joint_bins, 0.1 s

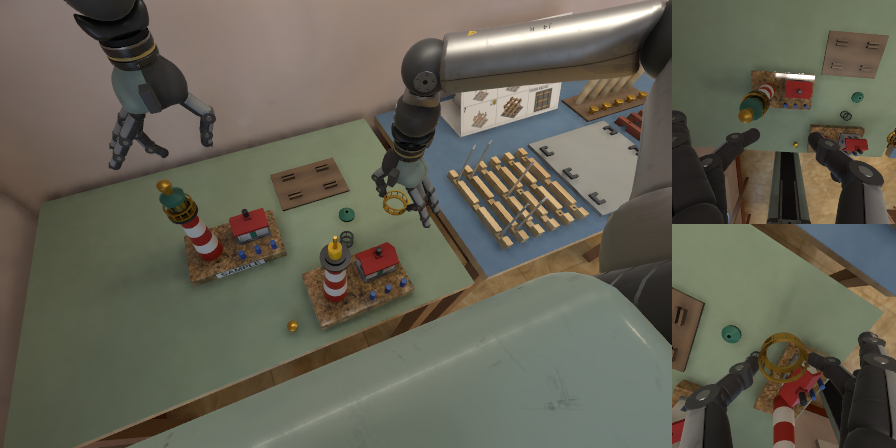R joints 104 54 -119 111 -72 1 -68, 472 -311 967, -2 -2 -100, -84 -55 2, 53, tips 0 -36 145, 23 87 141, 0 34 146, -23 87 140. L joints 129 9 -129 85 -61 41 -107, 584 75 1165, 0 1 -100, 0 -100 -1, 55, tips 0 37 145, 23 -102 129, 0 -36 147, -23 -103 129. Torso joints 819. Base. Head -21 57. Camera 121 -27 1532, 50 -19 -84, -36 -93 0

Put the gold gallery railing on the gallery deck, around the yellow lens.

145 121 122 141 128 137 141 77 128 127 128 128 128 128 128 129 128 128 128 128 129 128 128 128 128 129 128 113 128 128 128 128 128 128 128 128 128 128 128 128 127 128 128 128 128 128
